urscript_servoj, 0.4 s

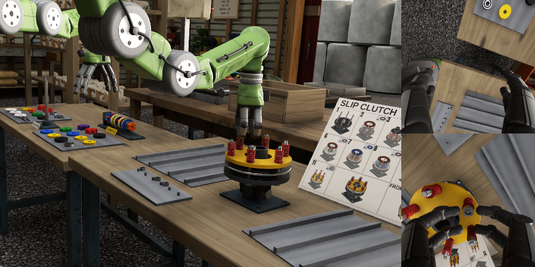R joints 9 22 28 59 126 140 82, 590 -280 978, 0 -1 -100, 82 58 -1, 25, tips 19 -20 130, 18 21 131, -18 18 130, -18 -17 129. L joints 15 38 39 23 136 125 -60, 645 348 1035, 0 0 -100, 100 -3 0, 126, tips 19 74 147, 18 -74 147, -18 -74 146, -18 74 147. Torso joints 819. Base. Camera -482 -799 1250, 83 52 -22, 54 -84 6
servoj([0.1587, 0.3768, 0.4861, 1.0367, 2.1957, 2.4393, 1.4242]) # right
rq_move(204) # right
set_thumb([0.019, -0.020, 0.130]) # right
set_index([0.018, 0.021, 0.131]) # right
set_middle([-0.018, 0.018, 0.130]) # right
set_ring([-0.018, -0.017, 0.129]) # right
servoj([0.2621, 0.6583, 0.6849, 0.4073, 2.3804, 2.1779, -1.0538]) # left
rq_move(0) # left
set_thumb([0.019, 0.074, 0.147]) # left
set_index([0.018, -0.074, 0.147]) # left
set_middle([-0.018, -0.074, 0.146]) # left
set_ring([-0.018, 0.074, 0.147]) # left
set_torso([0.819])
set_base([0.000, 0.000, 0.0000])

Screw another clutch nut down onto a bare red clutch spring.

servoj([0.1318, 0.3576, 0.5811, 0.9258, 2.2498, 2.3706, 0.6167]) # right
rq_move(207) # right
set_thumb([0.019, -0.019, 0.130]) # right
set_index([0.018, 0.020, 0.130]) # right
set_middle([-0.018, 0.019, 0.130]) # right
set_ring([-0.018, -0.019, 0.130]) # right
servoj([0.2622, 0.6574, 0.6858, 0.4076, 2.3801, 2.1784, -1.0543]) # left
set_thumb([0.018, 0.073, 0.148]) # left
set_index([0.018, -0.073, 0.147]) # left
set_middle([-0.018, -0.075, 0.146]) # left
set_ring([-0.018, 0.075, 0.146]) # left
set_base([0.000, 0.000, -0.0001])
